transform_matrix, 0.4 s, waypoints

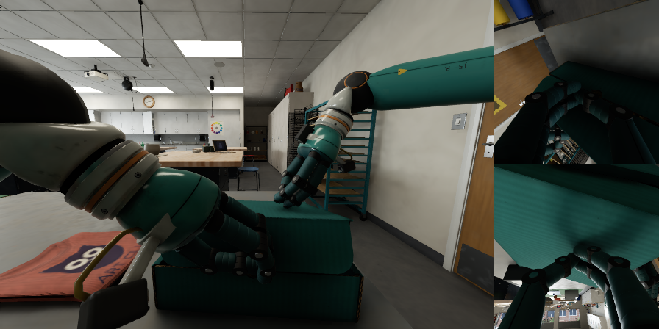R 493 -90 136, -6 56 -83, -100 -10 1, 0, tips 0 -5 145, 12 4 146, -12 4 146. L 366 -26 102, 22 -71 -67, 34 70 -63, 0, tips 0 5 145, 12 -2 146, -12 -2 147. Base. Head -3 8. Camera 197 -5 240, 99 -5 -14, -5 -100 0
right matrix: 0.075 -0.995 -0.064 0.493 -0.822 -0.097 0.561 -0.090 -0.565 0.010 -0.825 0.136; gripper: 0.000; thumb: 0.000 -0.005 0.145; index: 0.012 0.004 0.146; middle: -0.012 0.004 0.146
left matrix: -0.914 0.340 0.223 0.366 0.085 0.697 -0.712 -0.026 -0.398 -0.632 -0.666 0.102; gripper: 0.000; thumb: 0.000 0.005 0.145; index: 0.012 -0.002 0.146; middle: -0.012 -0.002 0.147
base: 0.000 0.000 0.000
head: -0.052 0.140

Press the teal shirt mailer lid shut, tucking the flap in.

right matrix: 0.074 -0.995 -0.065 0.492 -0.822 -0.098 0.561 -0.090 -0.565 0.012 -0.825 0.135; thumb: 0.000 -0.002 0.144; index: 0.012 0.003 0.145; middle: -0.012 0.002 0.146
left matrix: -0.914 0.339 0.224 0.374 0.084 0.698 -0.712 -0.026 -0.397 -0.631 -0.666 0.099; thumb: 0.000 0.004 0.145; middle: -0.012 -0.001 0.145
